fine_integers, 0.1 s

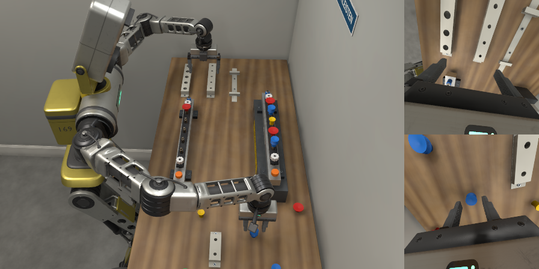R 539 -389 53, 0 0 -100, -99 11 0, 46. L 422 361 132, 0 0 -100, 99 -12 0, 110. Base. Camera 354 -1013 1113, 3 70 -71, 100 -5 -2
53870,-38931,5333,20904,-23444,-35,4633,42239,36057,13207,23460,20878,-51,11000,0,0,0

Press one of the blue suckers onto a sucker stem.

53965,-39036,3233,20905,-23442,-36,4633,42227,36020,13243,23479,20857,-41,11000,5,1,1
